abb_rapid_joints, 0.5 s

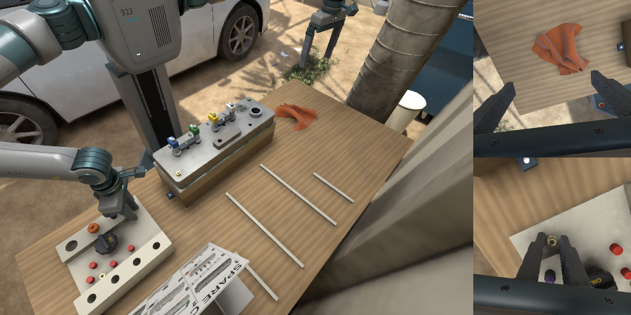R joints 84 67 -107 118 77 -71 -2, 481 -382 806, 0 0 -100, 83 -55 0, 25. L joints 101 68 -89 105 97 -99 27, 544 447 1040, 0 0 -100, -18 -98 0, 128. Torso joints 692. Base. Camera 918 -356 1482, -43 43 -79, 70 72 1
T_ROB_R: MoveAbsJ [84.2,66.9,-106.8,118.4,77.0,-71.4,-2.5], vmax, fine, tool0;
T_ROB_R: g_MoveTo 25.4;
T_ROB_L: MoveAbsJ [100.8,67.9,-89.5,105.2,96.5,-98.9,27.3], vmax, fine, tool0;
T_ROB_L: g_MoveTo 127.6;
Set_torso [692.4];
Set_base [0.0,0.0,0.0];

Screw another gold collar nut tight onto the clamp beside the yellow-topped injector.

T_ROB_R: MoveAbsJ [83.5,66.6,-106.9,118.0,76.5,-70.9,-2.4], vmax, fine, tool0;
T_ROB_R: g_MoveTo 6.0;
Set_base [-0.1,0.1,0.0];
